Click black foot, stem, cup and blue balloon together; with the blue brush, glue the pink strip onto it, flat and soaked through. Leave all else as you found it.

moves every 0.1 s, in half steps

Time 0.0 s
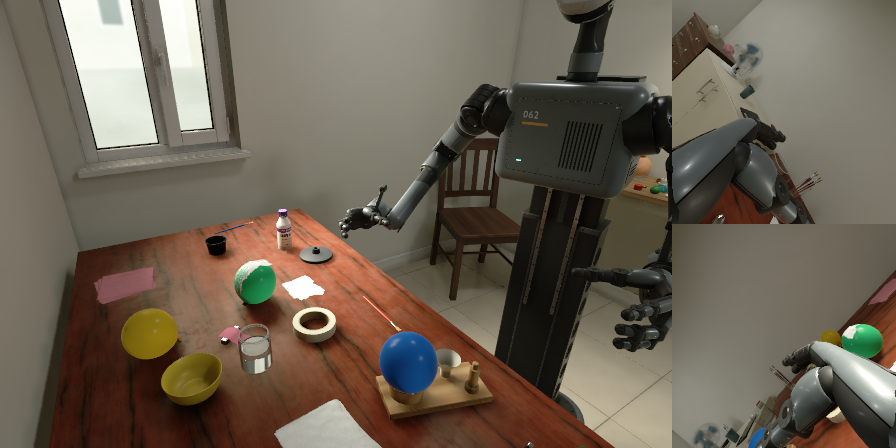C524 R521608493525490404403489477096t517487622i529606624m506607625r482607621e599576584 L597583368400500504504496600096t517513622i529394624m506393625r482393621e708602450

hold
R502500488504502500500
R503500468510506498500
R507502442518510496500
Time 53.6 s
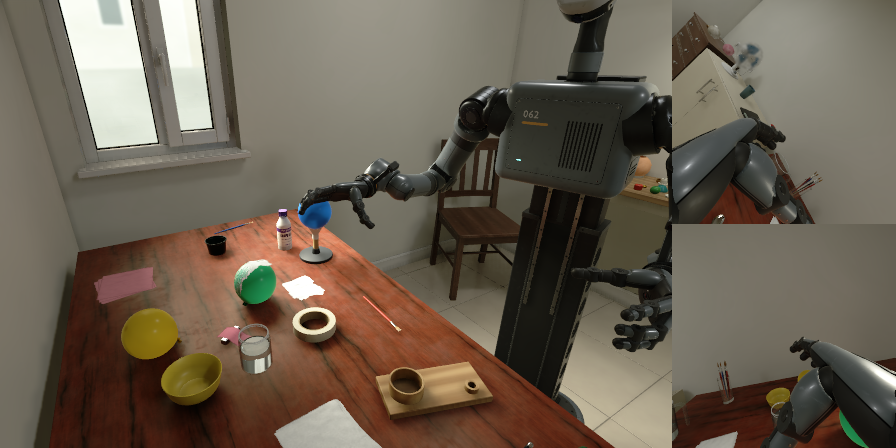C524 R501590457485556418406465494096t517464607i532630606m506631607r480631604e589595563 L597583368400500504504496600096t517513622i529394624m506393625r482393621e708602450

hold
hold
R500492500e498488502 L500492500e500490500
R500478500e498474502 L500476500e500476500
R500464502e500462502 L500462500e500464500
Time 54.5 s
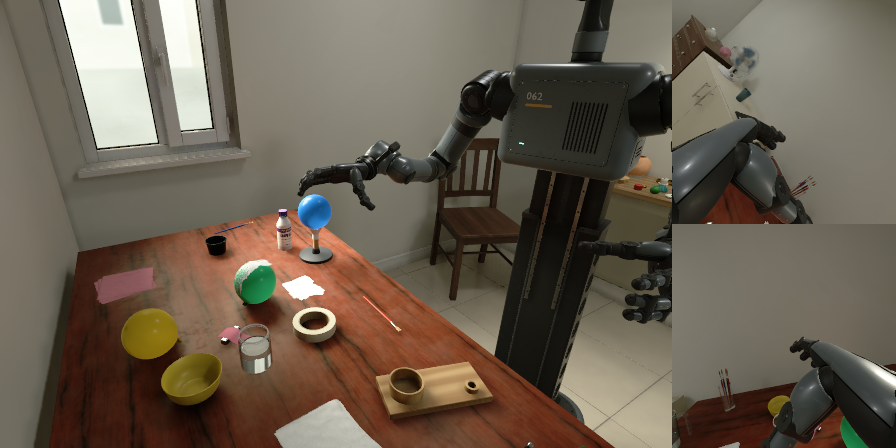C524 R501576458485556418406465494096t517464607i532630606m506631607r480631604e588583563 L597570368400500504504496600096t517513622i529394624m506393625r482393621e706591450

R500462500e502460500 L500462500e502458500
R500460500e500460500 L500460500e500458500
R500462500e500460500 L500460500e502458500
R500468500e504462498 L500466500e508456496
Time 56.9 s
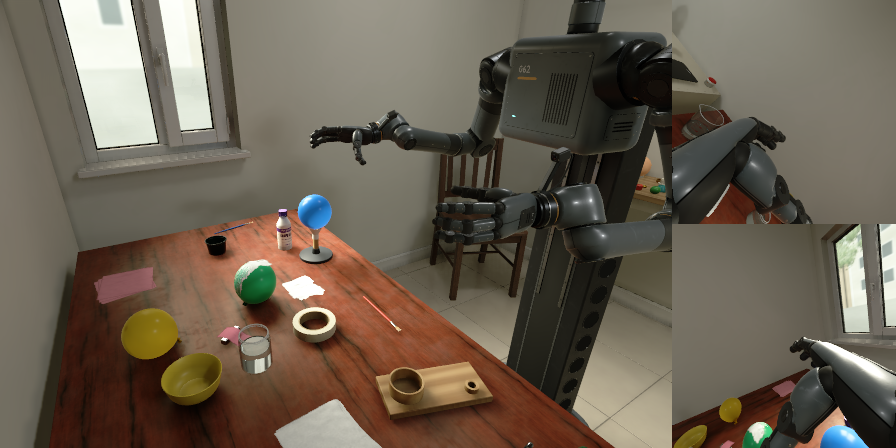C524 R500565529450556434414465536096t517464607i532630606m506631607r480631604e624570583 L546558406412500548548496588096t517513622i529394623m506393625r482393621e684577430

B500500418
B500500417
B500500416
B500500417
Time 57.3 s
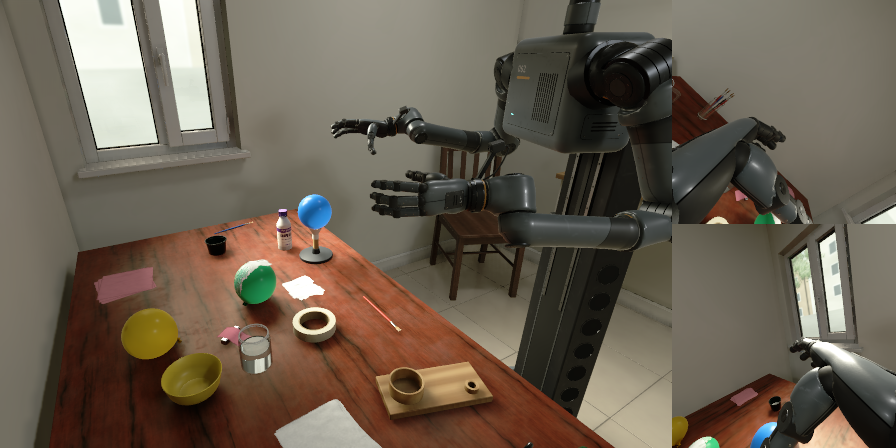C524 R514565566435556449425465557096t517464607i532630606m506631607r480631604e647570587 L527558435427500568568496573096t517513622i529394623m506393625r482393621e667577424

B500500418
B500500420
B500500422
B500500426
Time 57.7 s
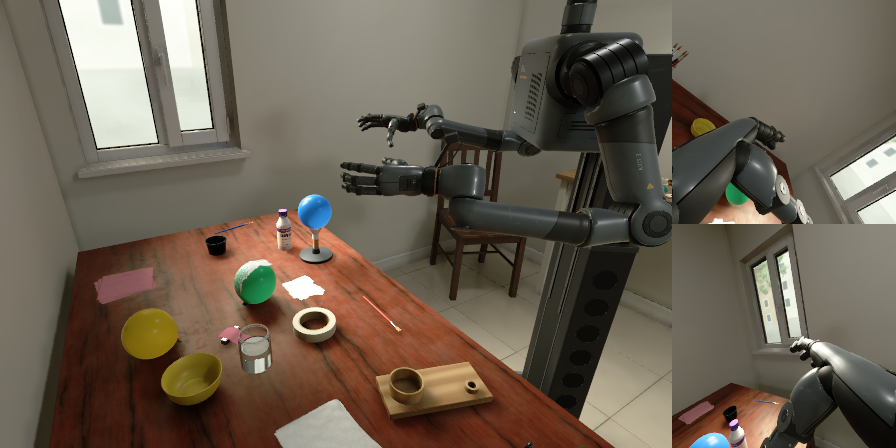C524 R535565597424556466441465573096t517464607i532630606m506631607r480631604e670570585 L517558466446500584584496554096t517513622i529394623m506393625r482393621e649577422

B500500430
B500500435
B500500439
B500500446
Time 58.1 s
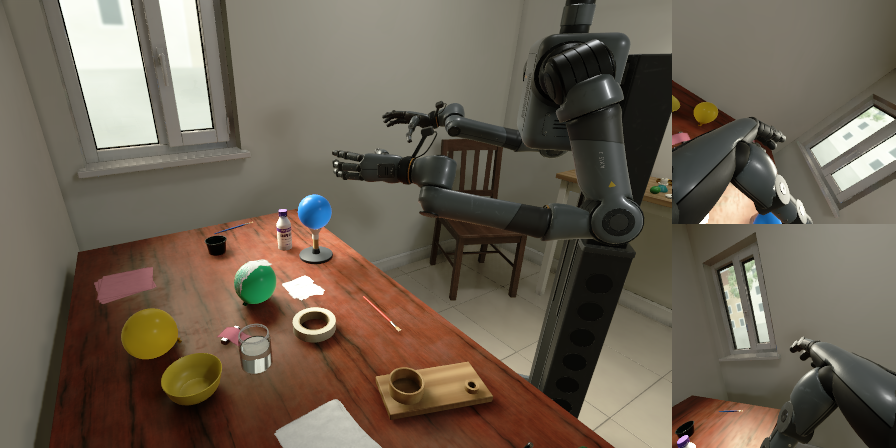C524 R557565617419556481456465583096t517464607i532630606m506631607r480631604e688570580 L514558493463500593593496537096t517513622i529394623m506393625r482393621e635577424

B500500453
L500500498 B500500460
R498500498 B500500466
B500500474
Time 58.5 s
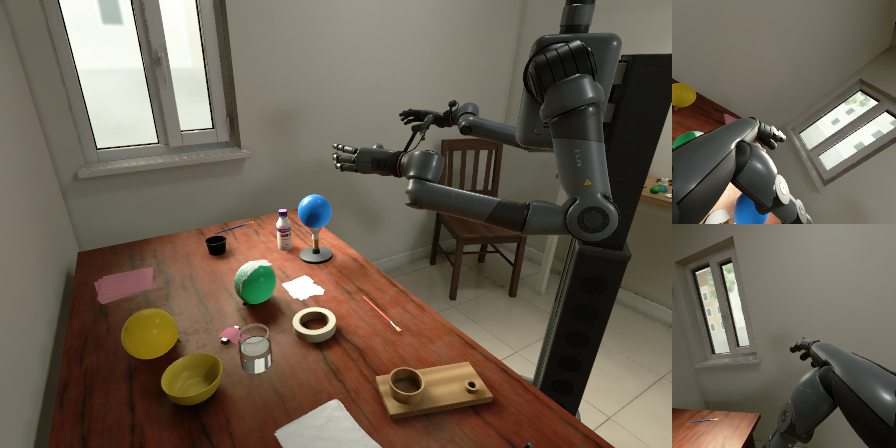C524 R572565627418556491467465588096t517464607i532630606m506631607r480631604e698570574 L515558509474500597597496526096t517513622i529394623m506393625r482393621e626577427

L500500498 B500500482
R498500498 L500500496 B500500490
B501500496
B507500497
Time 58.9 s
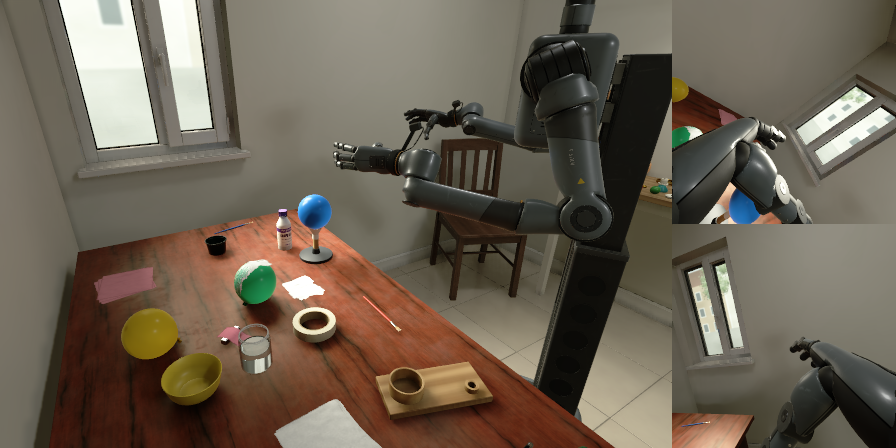C524 R576565629417556493469465588096t517464607i532630606m506631607r480631604e701570572 L515558513477500597597496523096t517513622i529394623m506393625r482393621e623577427

L498500500 B516500494
B526500490
R492504506 B535499485
B543499482
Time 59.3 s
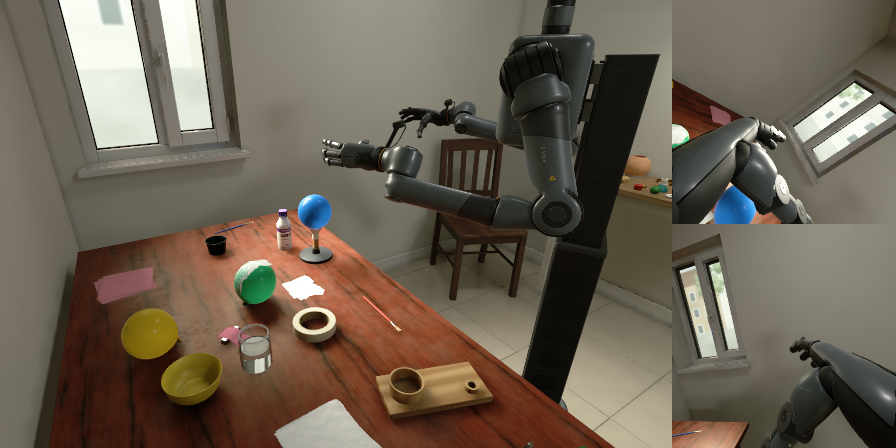C524 R570565638417556496472465590096t517464607i532630606m506631607r480631604e694570576 L505558524480500598598496520096t517513622i529394623m506393625r482393621e613577433

B550499480
R500500502 L500500502 B557499479
B562499475
B564498473
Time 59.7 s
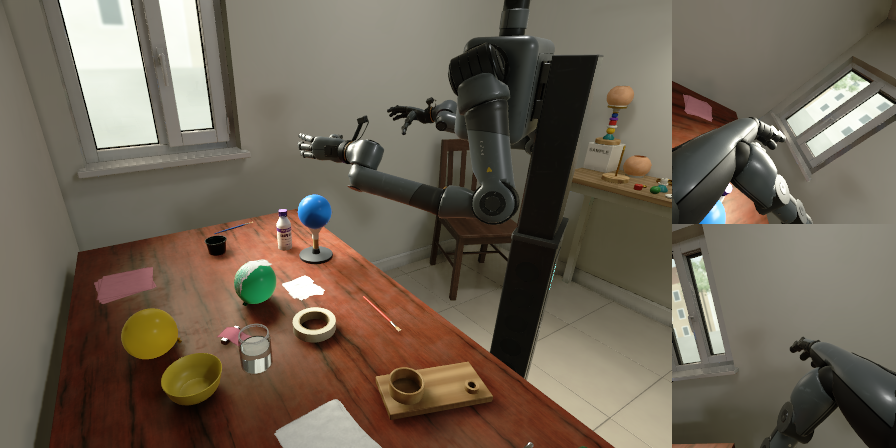C524 R558565657417556502479465591096t517464607i532630606m506631607r480631604e679570586 L486558548487500599599496513096t517513622i529394623m506393625r482393621e588577449

B566498472
B568498473
B568498475
L500500502 B566498475
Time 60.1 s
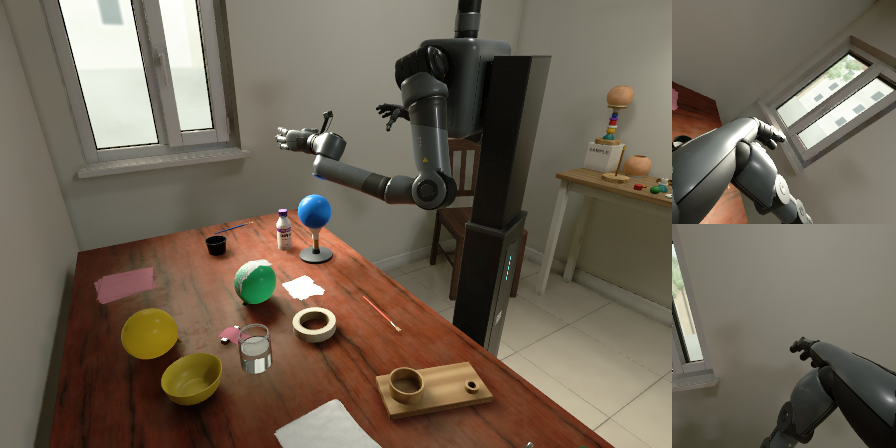C524 R548565681418556509486465593096t517464607i532630606m506631607r480631604e662570599 L466558578496500600600496504096t517513622i529394623m506393625r482393621e559577471

B562498476
B558499478
B552499480
B544499482
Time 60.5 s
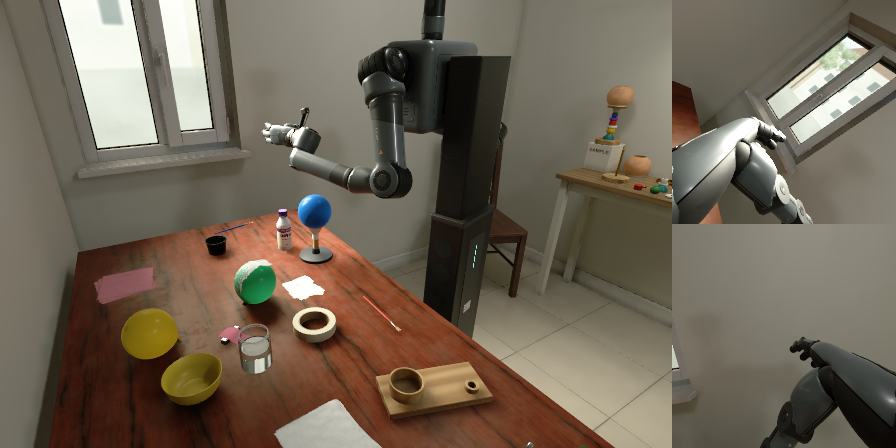C524 R539565701418556514493465594096t517464607i532630606m506631607r480631604e648570612 L451559604503500600600496497096t517513622i529394623m506393625r482393621e536577491

R502498496 L504496494 B537499484
B528499489
B519500494
B510500498
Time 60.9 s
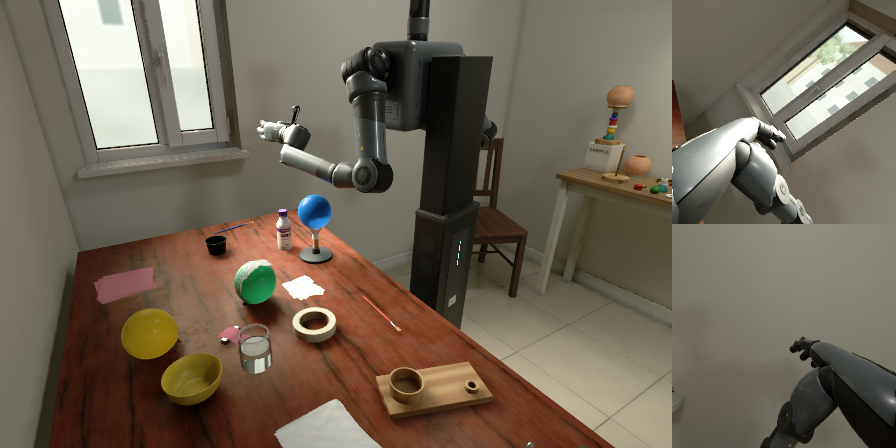C524 R536566710419556517495465594096t517464607i532630606m506631607r480631604e641570619 L445558616506500600600496494096t517513622i529394623m506393625r482393621e525577502

hold
hold
hold
L500500500
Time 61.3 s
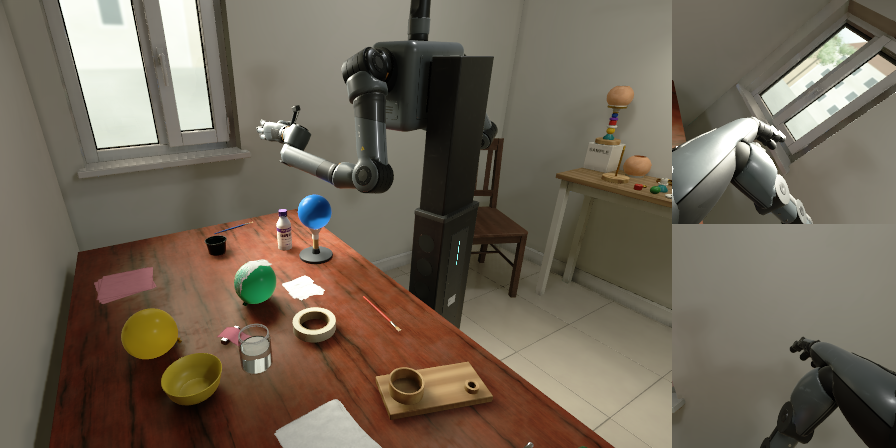C524 R536565709419556517496465594096t517464607i532630606m506631607r480631604e640570620 L445558615505500600600496495096t517513622i529394623m506393625r482393621e525577502

hold
L498502502
hold
hold
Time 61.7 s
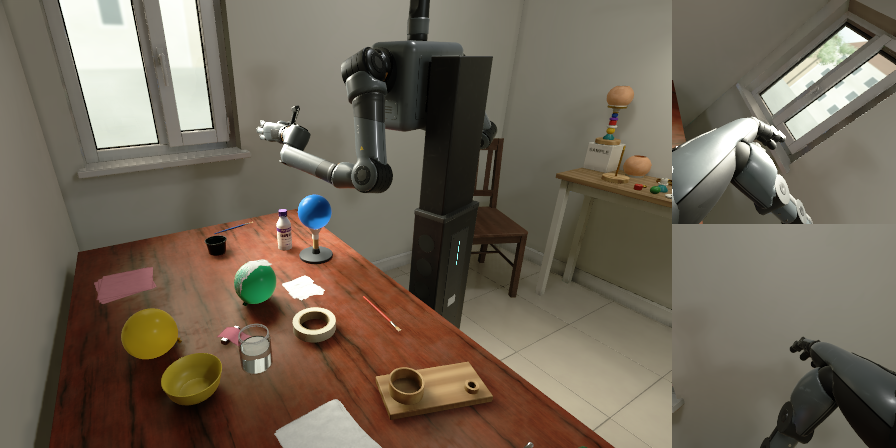C524 R536565710419556517496465594096t517464607i532630606m506631607r480631604e640570619 L445558615506500600600496494096t517513622i529394623m506393625r482393621e524577502

hold
Lm500508500r500502501
Lm500530495r502525501
Lm500553475r505554485
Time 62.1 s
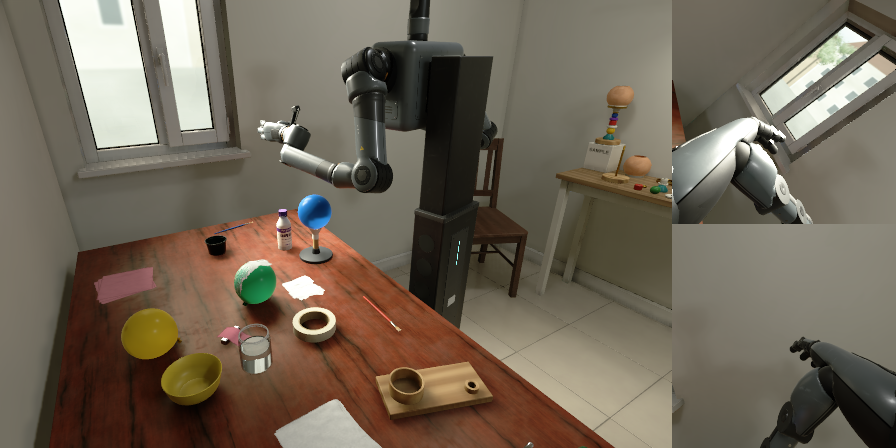C524 R536565710419556517496465594096t517464607i532630606m506631607r480631604e640570619 L445558615506500600600496494093t517513622i529394623m506413623r483407623e524577502

Li500501500m500552454r505560459
Lm500532457r503540447
hold
Lm500502491
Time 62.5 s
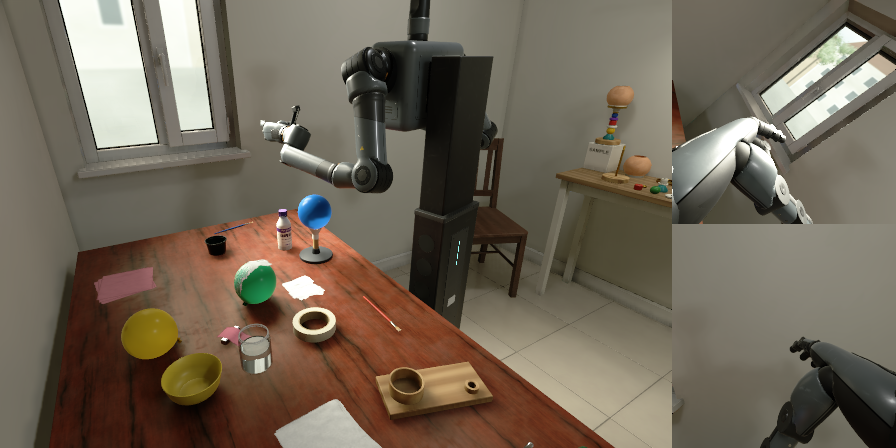C524 R536565710419556517496465594096t517464607i532630606m506631607r480631604e640570619 L445558615506500600600496494071t517513622i529395624m506456576r487459570e524577502

Lr500500494
L498500500502500498500t500497501i499508501r500500498
L496506500508500490500t500492502i499514502
L492510502514500480500t500489502i499516498
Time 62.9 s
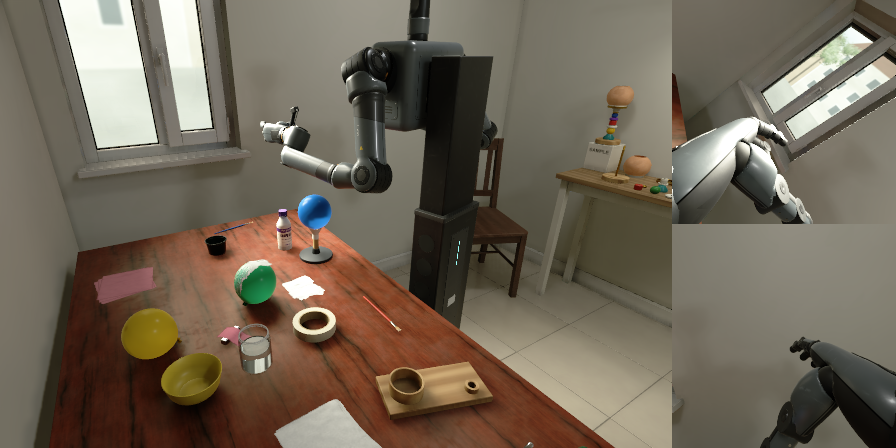C524 R536565710419556517496465594096t517464607i532630606m506631607r480631604e640570619 L444559615506496600599491494061t517508623i528405625m506456575r487459567e524577502

L488516502523502470500t500490501i499513493
L484520502529502461500t500490498i499512487e508508520
L482526502531500457500t500490493i499511487e529514543
L484522504531500457500t500489488i499510491
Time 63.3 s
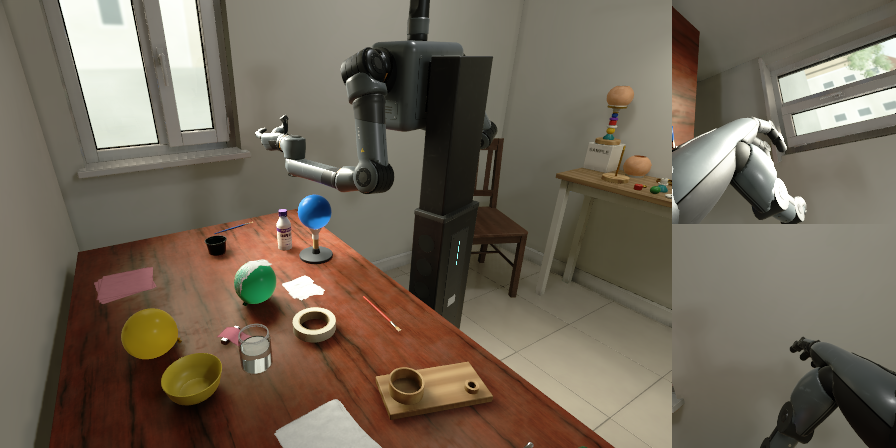C524 R536565710419556517496465594096t517464607i532630606m506631607r480631604e640570619 L441563616502473596593465488038t517494620i527423611m506456575r487459567e526579507

L486522506531500457500t500488486i499510496
L484520504531500455500t500489490i499509499
L482518504529500455500t500489495i499505500
L482518502529500455500t500491498i499505500
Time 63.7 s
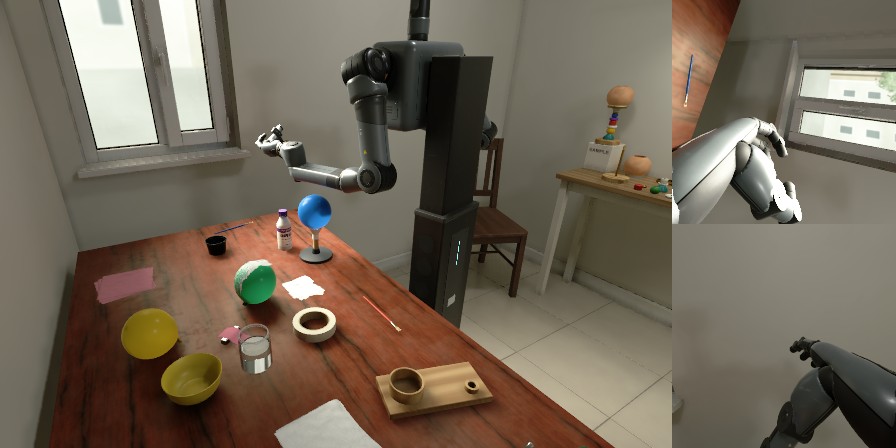C524 R536565710419556517496465594096t517464607i532630606m506631607r480631604e640570619 L437566617490452587576440476020t517480608i526432609m506456575r487459567e529581513

L482516502529500455500t500490499i500504500
L484512504527500455500t501496498i500507497m500500499r500500499
L484510504527498455500t500502500i500502500m500501500
L482510502527498453500t500499500
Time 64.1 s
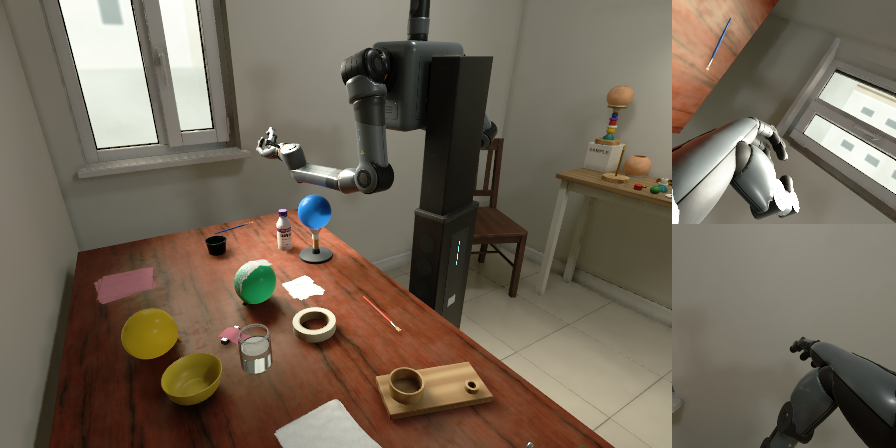C524 R536565710419556517496465594096t517464607i532630606m506631607r480631604e640570619 L432568617471441575553425461012t518476607i525437608m506456575r487459566e527581515

L482506504525498453500m500500501
L482502504525498455500t500496500r500500501
L482500502525496453500t501493498i500507497m500500499r500500499
L482498502525496453500t500498500i500499500m500500499r500500501
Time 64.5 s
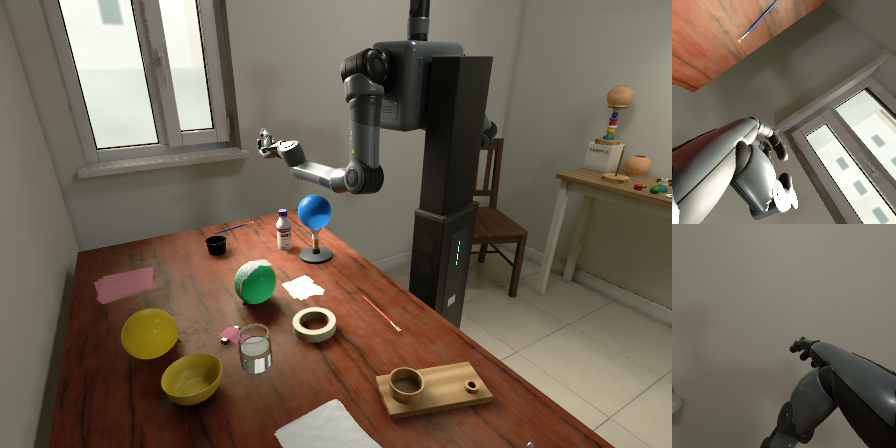C524 R536565710419556517496465594096t517464607i532630606m506631607r480631604e640570619 L427569617449442563526420446006t518470607i525440608m506456575r487459566e519581511

L484496504525496453500i500498500
L482496504523496454500t499502501r500500501
L482496504523494452500m500500501
L482494504523492452500e460492491
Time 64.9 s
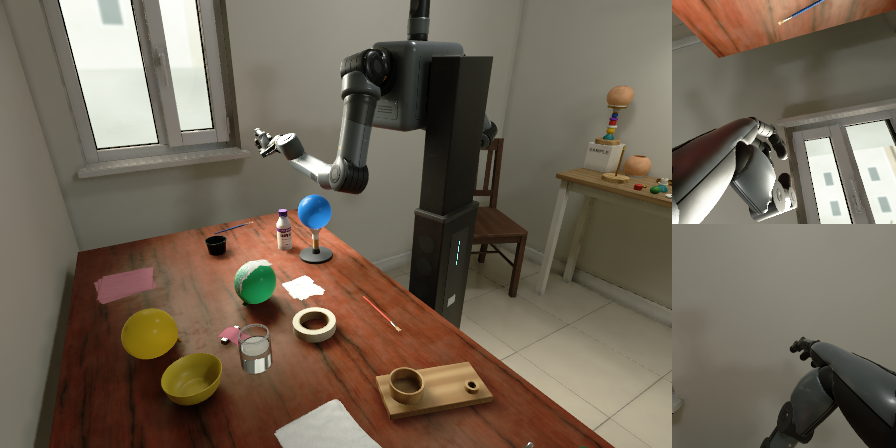C524 R536565710419556517496465594096t517464607i532630606m506631607r480631604e640570619 L423569618428453551500426432009t517471608i526436609m506456575r487459567e508578506

L482494502523492454500
L484494504521492454500
L484494504521490452500
L482494502521488452500
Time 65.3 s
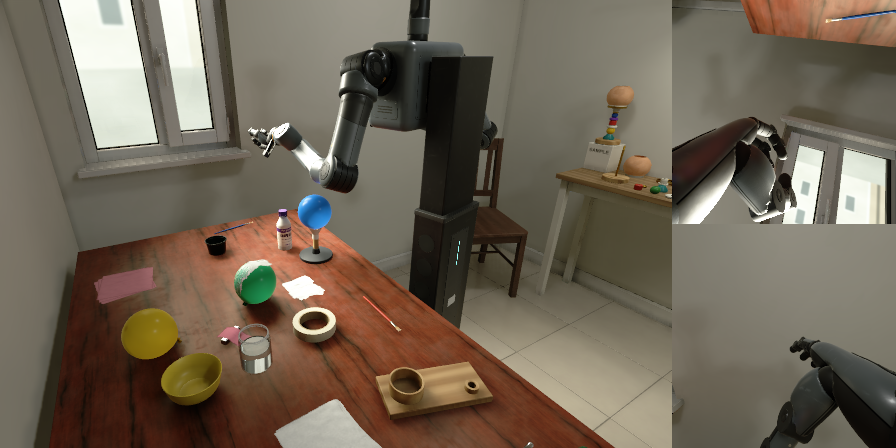C524 R536565710419556517496465594096t517464607i532630606m506631607r480631604e640571619 L418568618411476539481443420009t517471608i526436609m506456575r487459567e501577506

L482494502521488454500
L482494502521488454500
L482492502519486454500
L482492502519484454500e489508534
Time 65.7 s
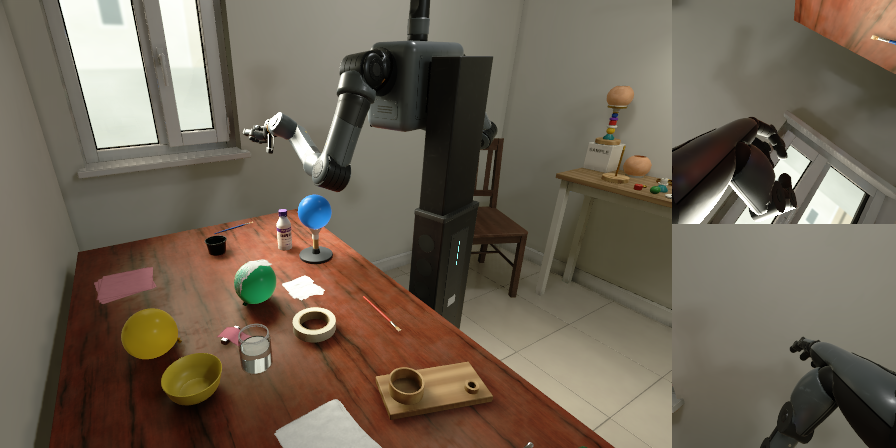C524 R536565710419556517496465594096t517464607i532630606m506631607r480631604e640571619 L414568618404503528472464411009t517471608i526436609m506456575r487459567e496577510

L484494502519482454500
L482496500517480454500
L482500500517480454500
L482504500519478454500
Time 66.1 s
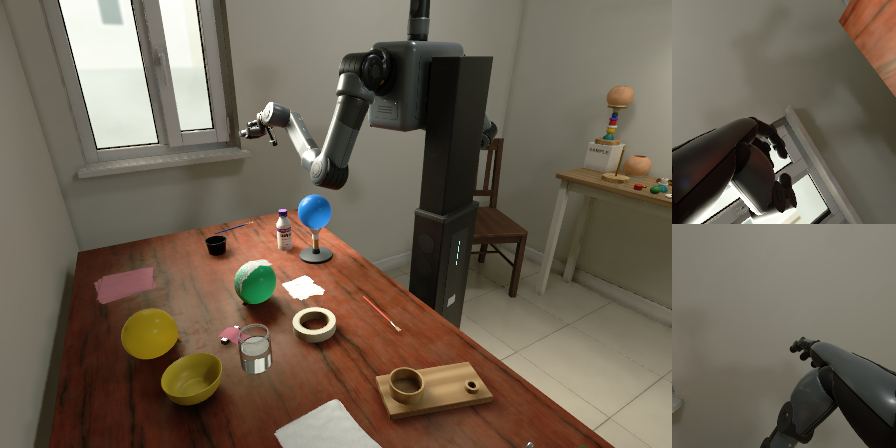C524 R536565710419556517496465594096t517464607i532630606m506631607r480631604e640571619 L410569618408534517477487403009t517471608i526436609m506456575r487459567e495579519

L482508498517476456500
L482512498515476456500
L482514498515474456500
L480520498517472458500
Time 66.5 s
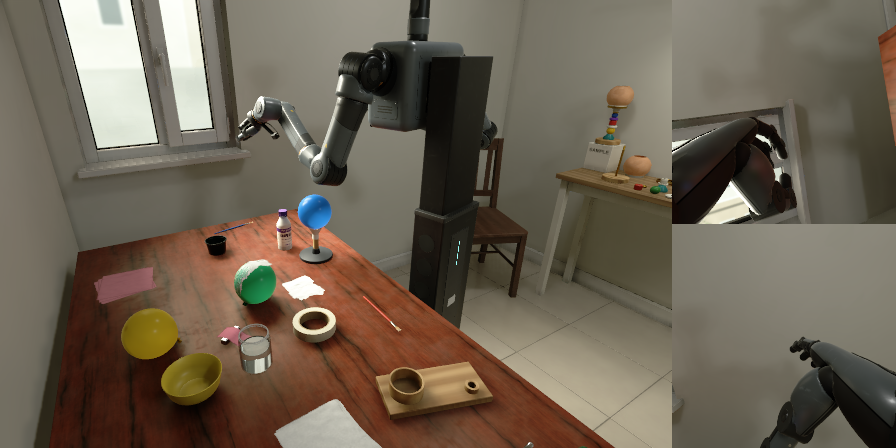C524 R536565710419556517496465594096t517464607i532630606m506631607r480631604e640571619 L407573617422562506495504400009t517471608i526436609m506456575r487459567e494580530

L480532498517470460500
L482544496515470460500e493496528
L482554496513468460500e486494514
L480564494513466462500e486494510
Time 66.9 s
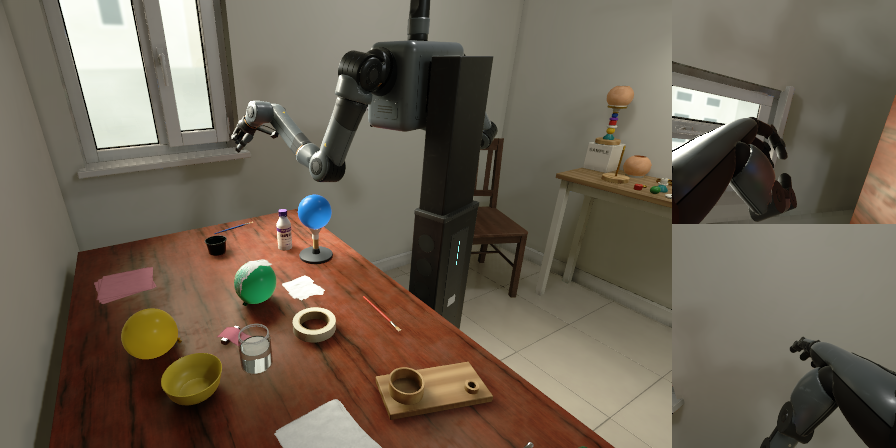C524 R536565710419556517496465594096t517464607i532630606m506631607r480631604e640570619 L403584617444583499521513403009t517471608i526436609m506456575r487459567e493580537

L478572494513466464500e490496510
L478576494513466464500e488496508
L480586496513464466500e492496510
L482598494511464470500e492496504
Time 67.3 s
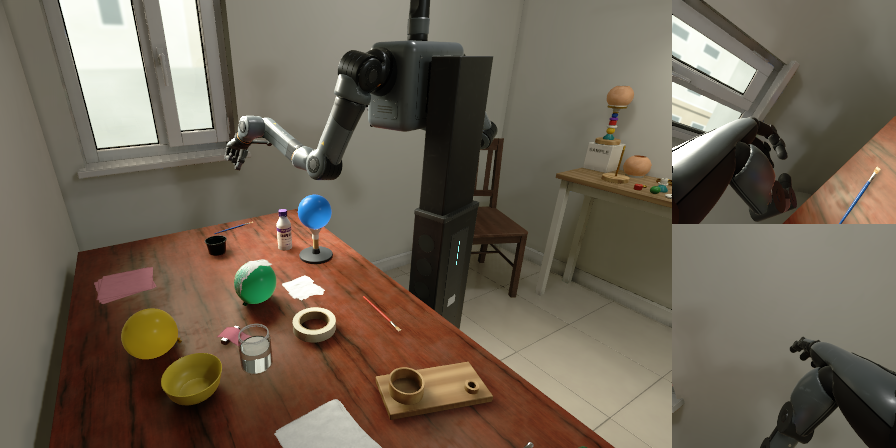C524 R536565710419556517496465594096t517464607i532630606m506631607r480631604e640570619 L399603616469595496550512414009t517471608i526436609m506456575r487459567e490579540

L484602494509468476500e498498510
L486602494510470478500e494496510
L486604494510470478500e488494512
L484604494508470478500e489492524
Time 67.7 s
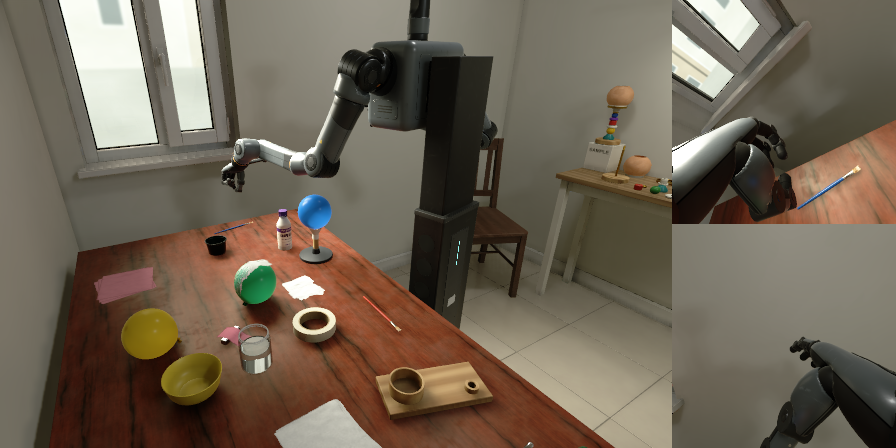C524 R536565710419556517496465594096t517464607i532630606m506631607r480631604e640570619 L396626614488599497570506429009t517471608i526436609m506456575r487459567e488578542

L486602496508470480500e481488526
L488600496508474482500e475484525
L492590494506482488500e479484526
L496578496504490494500e483486530
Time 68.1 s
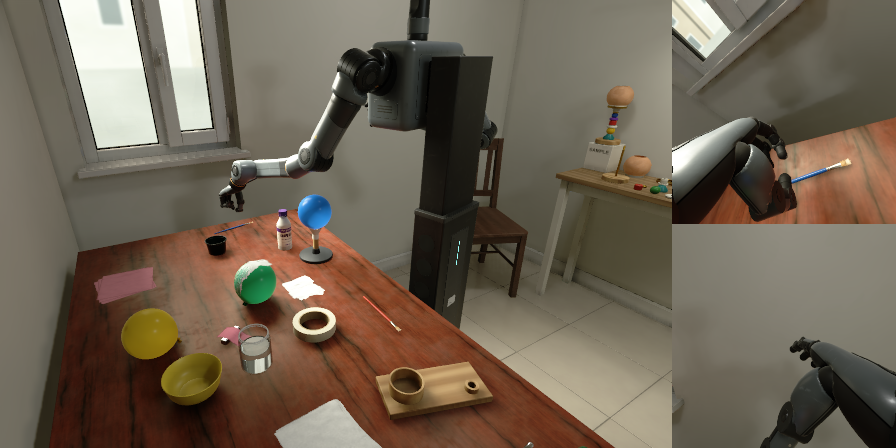C524 R536565710419556517496465594096t517464607i532630606m506631607r480631604e640570619 L394647614501600501582500442009t517471608i526436609m506456575r487459567e483574548

L500560498
L500540500
L500518500
hold
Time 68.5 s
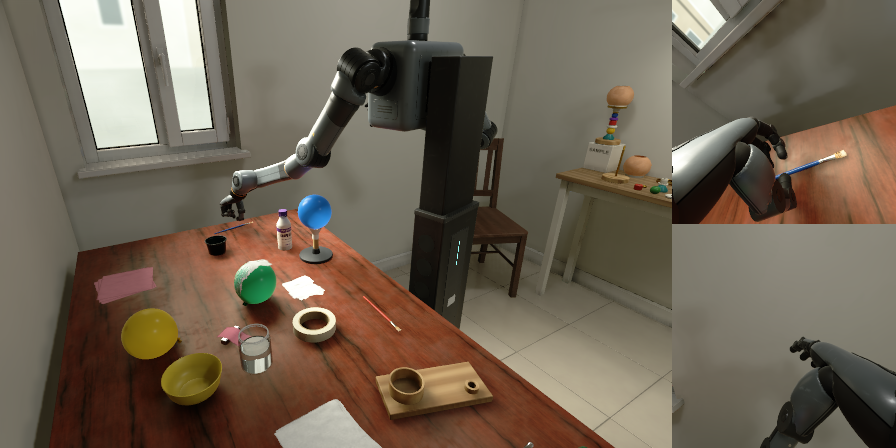C524 R536565710419556517496465594096t517464607i532630606m506631607r480631604e640570619 L394654614501600501582500443009t517471608i526436609m506456575r487459567e481572552

hold
hold
hold
R500502500 L500502502
R500512500e500512500 L500512500e500512502
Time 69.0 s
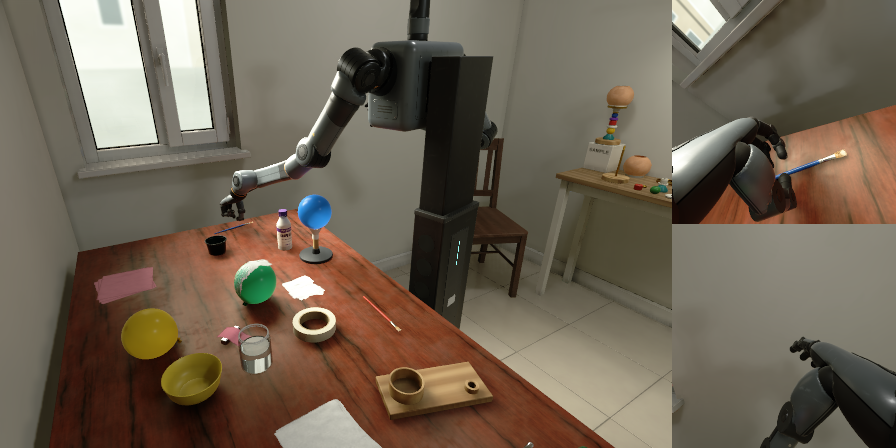C524 R536565710419556517496465594096t517464607i532630606m506631607r480631604e640570619 L394655613501600501582500443009t517471608i526436609m506456575r487459567e481572553

R500526500e500528500 L500526500e500528500
R500534500e500536502 L500534500e500538498
R500528500e500532502 L500530500e500532498
R500516500e500518502 L500516500e500518500
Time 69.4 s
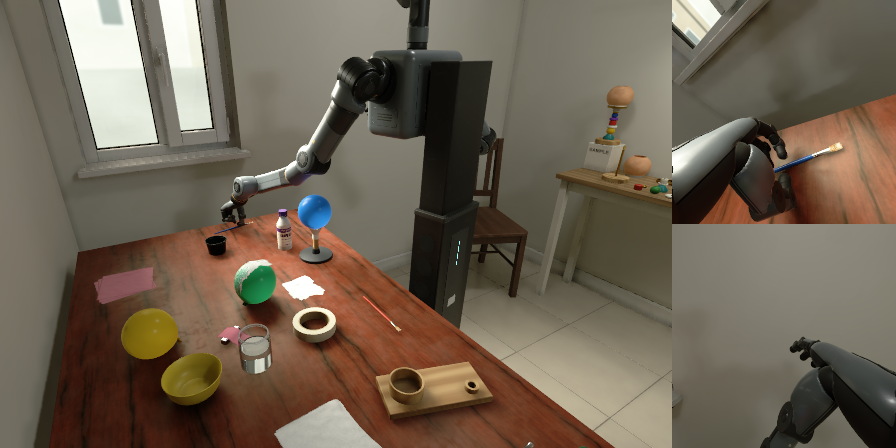C524 R536572710419556517496465594096t517464607i532630606m506631607r480631604e640577619 L394661614501600501582500443009t517471608i526436609m506456575r487459567e481579552

hold
hold
hold
hold
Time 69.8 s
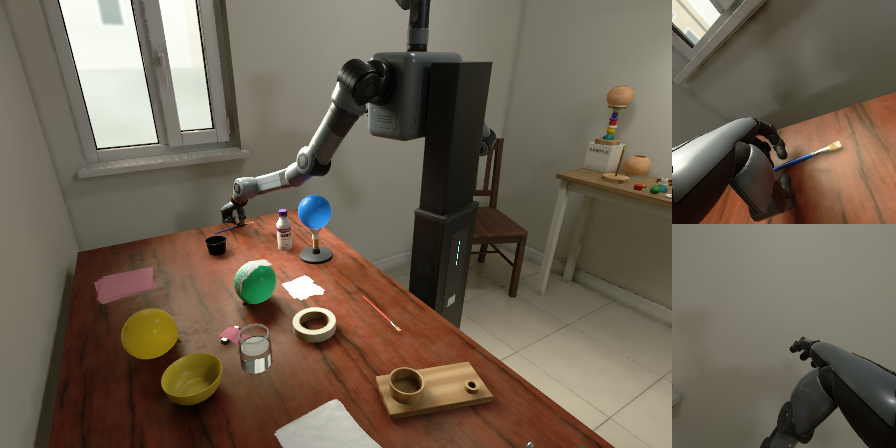C524 R536572710419556517496465594096t517464607i532630606m506631607r480631604e640577619 L394661613501600501582500443009t517471608i526436609m506456575r487459567e481579553

R500500500 L496504510500502500500
L492506520
L492508514500502500500
L498514504
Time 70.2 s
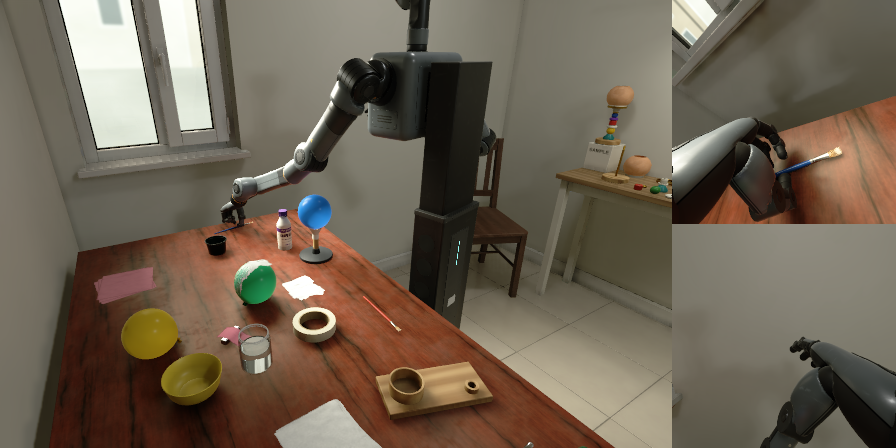C524 R536572710419556517496465594096t517464607i532630606m506631607r480631604e640577619 L393663616501600501581500442009t517471608i526436609m506456575r487459567e479576557

L500516500
L502516500
hold
hold
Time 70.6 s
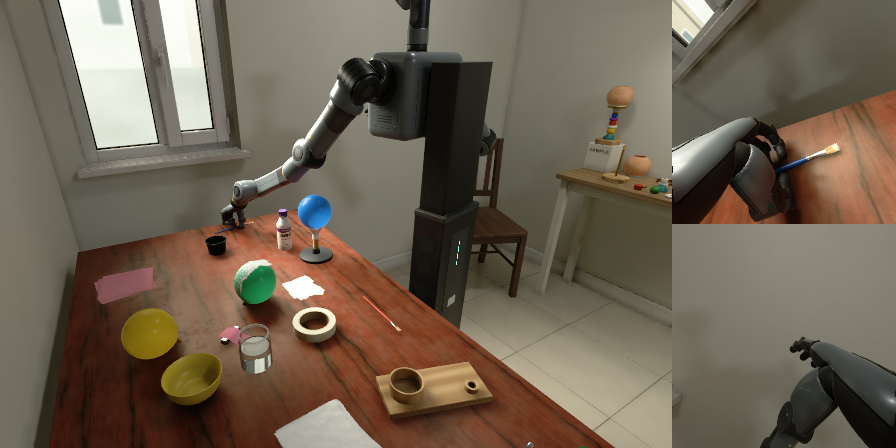C524 R537572710419556517496465594096t517464607i532630606m506631607r480631604e640577619 L393665616501600501581500442009t517471607i526436609m506456575r487459567e477574559

hold
Lt500495500i499504500
hold
Li499504500
Li499504501
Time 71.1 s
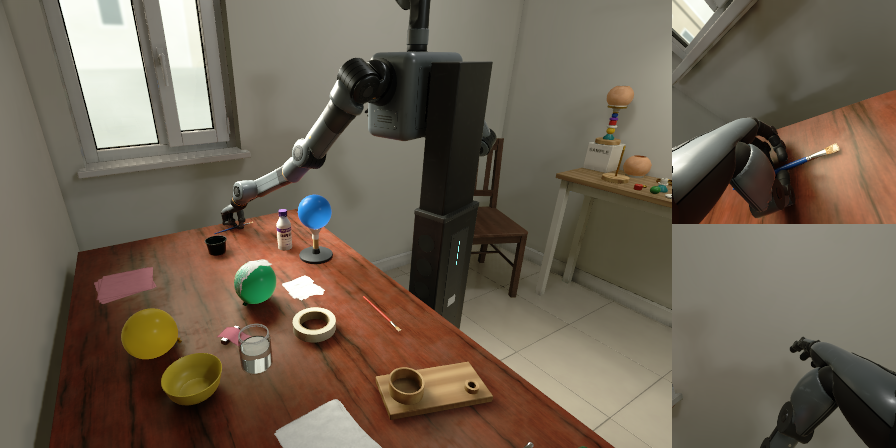C524 R537572710419556517496465594096t517464607i532630606m506631607r480631604e640577619 L393665616501600502581500442002t517467607i525439608m506456575r487459567e477575559

Li499504501
Lt500499501i499504501
Lt500497500i499505500
Li499505500
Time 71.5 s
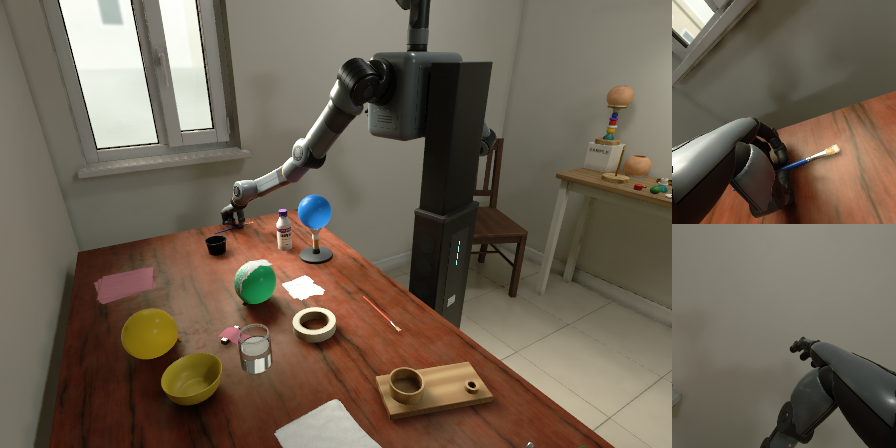C524 R537572710419556517496465594096t517464607i532630606m506631607r480631604e640577619 L393665617501600502581500442000t517465607i525444609m506456575r487459567e477574559

Lt500496500i499505500
Lt500501500i500501500
Lt501499499i500501499m500500499r500500499
Lt501497498i500503497m500500497r500500497
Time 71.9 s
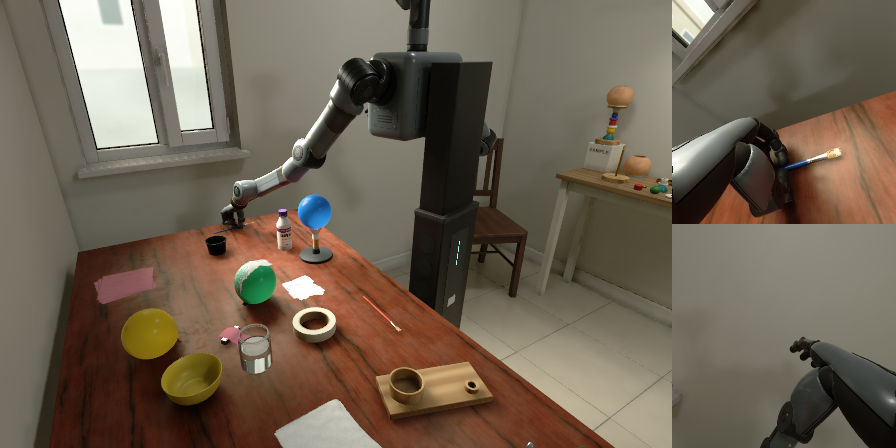C524 R537572710419556517496465594096t517464607i532630606m506631607r480631604e640577619 L393665617501600502581500442000t517464607i524447609m506456575r487459567e477575559

Li500503498
Lm500500497r500500497
Lm500500497r500500497
Lm500500497r500500497
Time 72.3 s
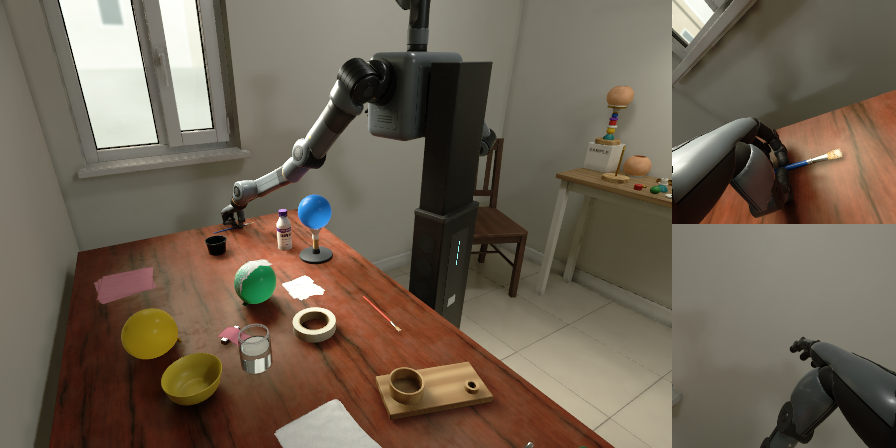C524 R537572710419556517496465594096t517464607i532630606m506631607r480631604e640577619 L393665616501600502581500442000t517464607i524447608m506456571r487459563e477575559

Lm500500497r500500497
L500500498
L500494498m500500497r500499498
L500488498
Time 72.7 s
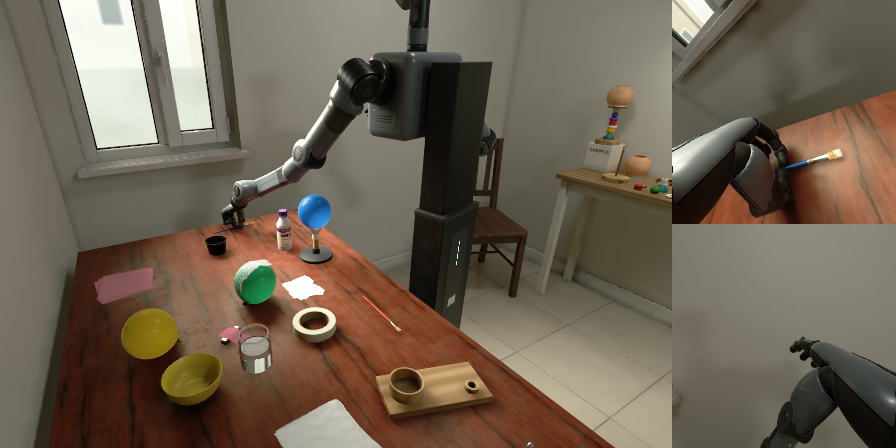C524 R536572710419556517496465594096t517464607i532630606m506631607r480631604e640577619 L393665616501600501581500442000t517464607i524447608m506456568r487459560e478575558

L500482500
L500478500t501496499i500504498m500499498r500499498
L500472500
L498462500
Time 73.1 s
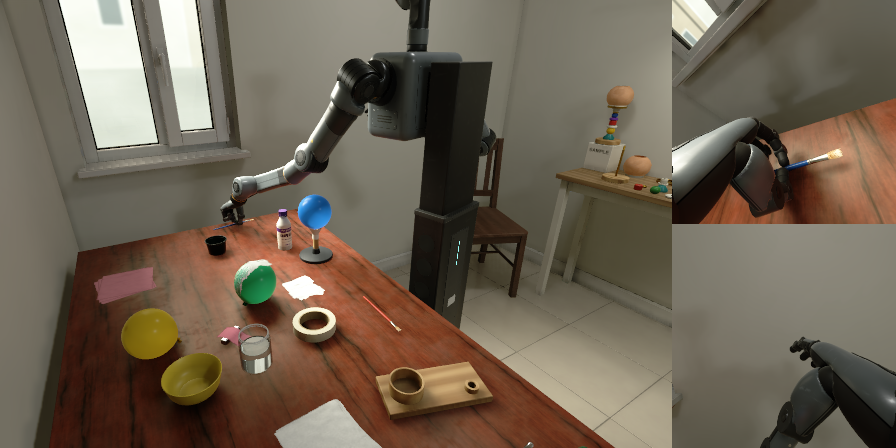C524 R536572710419556517496465594096t517464607i532630606m506631607r480631604e640577619 L393660616501600501581500442000t517463607i524447608m506455565r487458558e480578555

L500458500m500500498r500499499
L500466500
hold
hold
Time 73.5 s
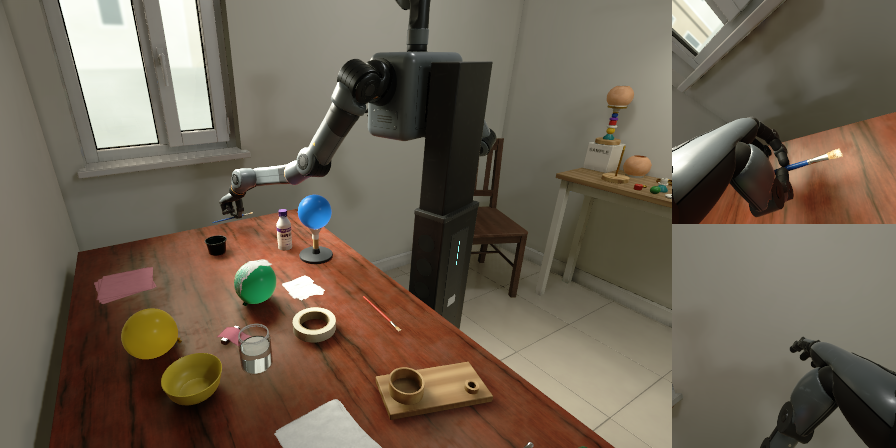C524 R536572710419556517496465594096t517464607i532630606m506631607r480631604e640577619 L393653616501600501581500442000t517463607i524447609m506455564r486457557e481580552

hold
hold
R500496500 L500494500
R500482500e500482500 L500480498e500482498
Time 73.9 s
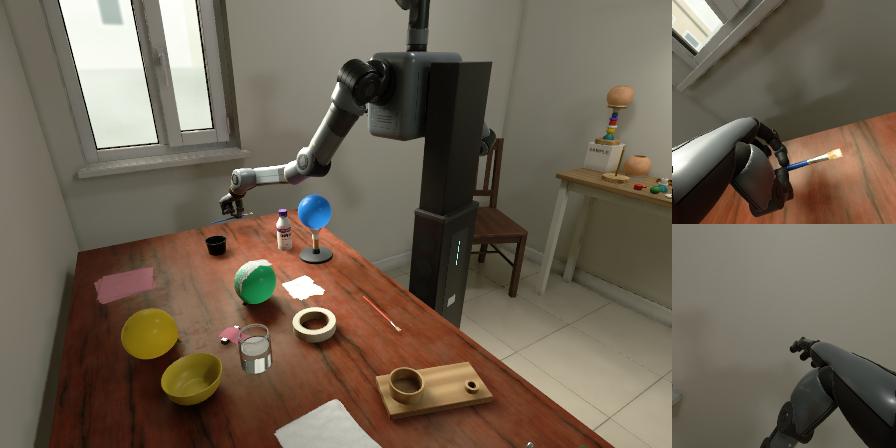C524 R536572710419556517496465594096t517464607i532630606m506631607r480631604e640577619 L393653616501600501581500442000t517463607i524447609m506455564r486457557e481580551

R500466500e500466498 L500468498e498464500
R500462498e500460498 L500462500e498458502
R500470498e500468498 L502470500e500466502
R500484500e500482500 L500482500e500482500
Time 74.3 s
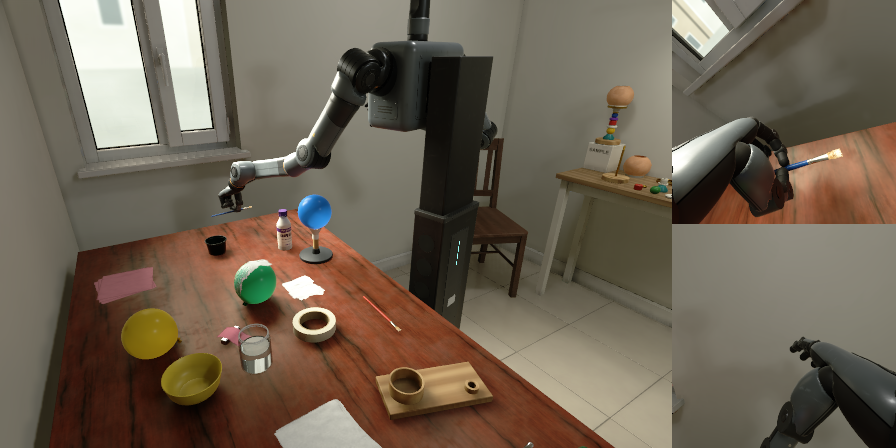C524 R536564710419556517496465594096t517464607i532630606m506631607r480631604e640570619 L393646616501600501581500442000t517463607i524447609m506455564r486457557e481572551

L500496500
hold
hold
hold
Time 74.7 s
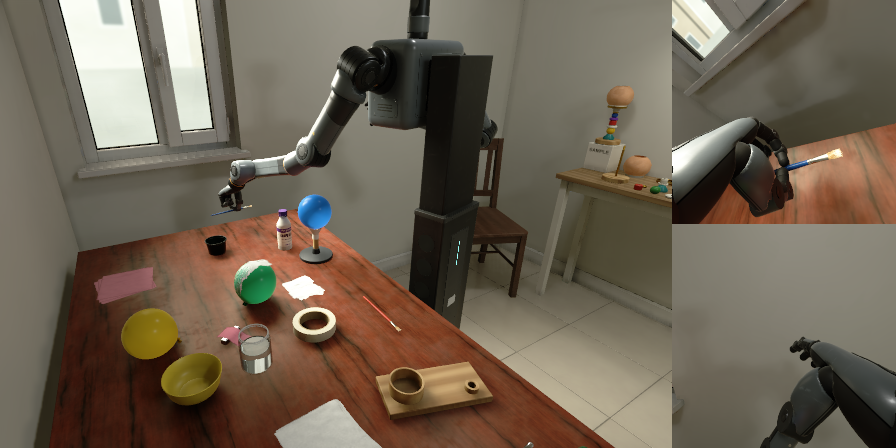C524 R536564710419556517496465594096t517464607i532630606m506631607r480631604e640569619 L393645616501600501581500442000t517463607i524447609m506455564r486457557e481571551

hold
B500500507
B500500521
L498500498 B500500540
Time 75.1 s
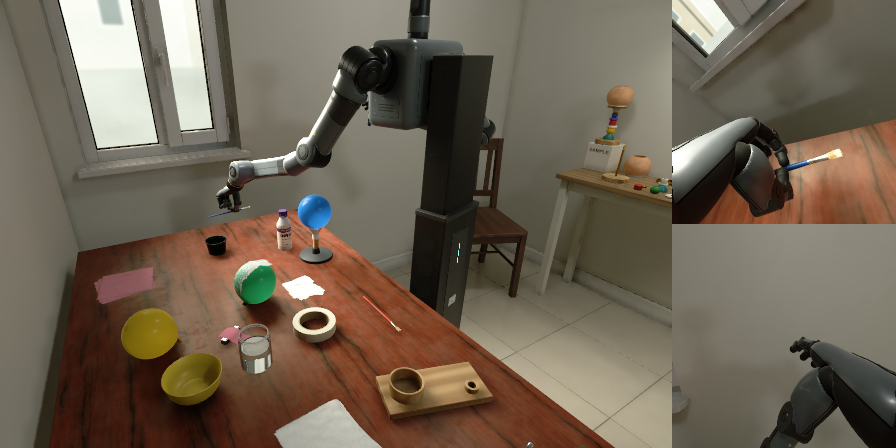C524 R531564709418556514492465593096t517464607i532630606m506631607r480631604e639569621 L391645610501600501583500445000t517463607i524447609m506455564r486457557e482571549

R496498498 B500500555
L498500494 B500500563
R496498496 B500500564
B500500560
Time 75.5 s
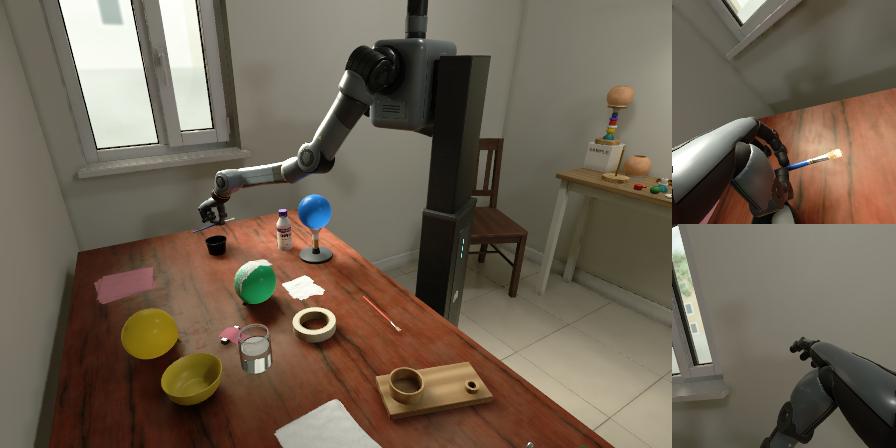C524 R503564698417556498475465590096t517464607i532630606m506631607r480631604e626569632 L385645575501600502592500461000t517463607i524447609m506455564r486457557e485572533

B500500549
L500498502 B500500533
R504500502 L500498504 B500500515
R504500504 L500498506
